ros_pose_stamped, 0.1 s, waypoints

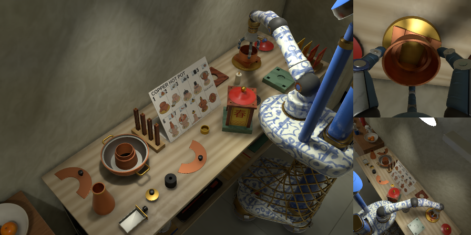R 588 -323 94, 1 0 -100, 36 93 0, 117, tips 0 -68 147, 56 32 146, -57 33 146. Base. Camera -307 1252 1339, 48 -48 -73, -71 -70 0
pose: {position: {x: 0.5884, y: -0.3230, z: 0.0940}, orientation: {x: 0.182, y: 0.983, z: -0.002, w: 0.004}}
gripper: {position: 0.1167}
thumb: {thumb_x: 0.0000, thumb_y: -0.0684, thumb_z: 0.1467}
index: {index_x: 0.0562, index_y: 0.0322, index_z: 0.1462}
middle: {middle_x: -0.0571, middle_y: 0.0328, middle_z: 0.1461}
base: {forward: 0.0000, left: 0.0000, turn_left: 0.000}

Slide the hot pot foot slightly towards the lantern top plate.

pose: {position: {x: 0.5883, y: -0.3239, z: 0.0943}, orientation: {x: 0.177, y: 0.984, z: 0.000, w: 0.001}}
gripper: {position: 0.0978}
thumb: {thumb_x: 0.0000, thumb_y: -0.0349, thumb_z: 0.1460}
index: {index_x: 0.0138, index_y: 0.0077, index_z: 0.1393}
middle: {middle_x: -0.0141, middle_y: 0.0076, middle_z: 0.1395}
base: {forward: -0.0001, left: 0.0001, turn_left: 0.000}
